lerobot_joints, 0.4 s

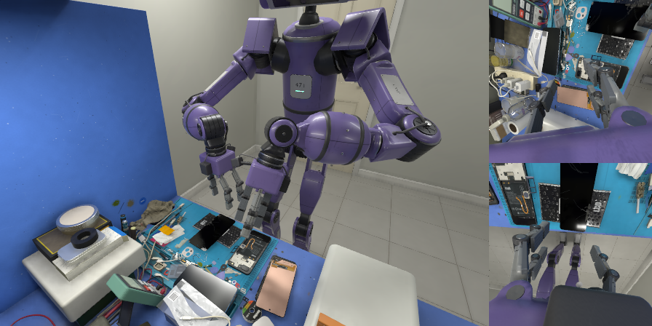R joints 50 41 -42 103 -121 95 -114, 477 -92 107, -5 10 -99, -19 -98 -9, 89. L joints 58 43 -46 102 -134 79 -9, 599 75 158, 36 -14 -92, -87 -40 -28, 60. Torso joints 515. Camera 980 297 563, -76 -46 -46, -52 85 0
{"right_j1.pos": 49.9, "right_j2.pos": 41.0, "right_j3.pos": -41.9, "right_j4.pos": 103.5, "right_j5.pos": -121.4, "right_j6.pos": 95.4, "right_j7.pos": -113.5, "right_grip.pos": 69, "left_j1.pos": 57.6, "left_j2.pos": 43.4, "left_j3.pos": -46.2, "left_j4.pos": 101.7, "left_j5.pos": -134.0, "left_j6.pos": 79.4, "left_j7.pos": -9.2, "left_grip.pos": 47, "t1.pos": 514.9}

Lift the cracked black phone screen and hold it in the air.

{"right_j1.pos": 53.2, "right_j2.pos": 37.7, "right_j3.pos": -49.0, "right_j4.pos": 97.5, "right_j5.pos": -128.3, "right_j6.pos": 93.3, "right_j7.pos": -120.2, "right_grip.pos": 69, "left_j1.pos": 59.0, "left_j2.pos": 40.9, "left_j3.pos": -49.8, "left_j4.pos": 98.4, "left_j5.pos": -137.4, "left_j6.pos": 79.1, "left_j7.pos": -11.7, "left_grip.pos": 47, "t1.pos": 514.7}
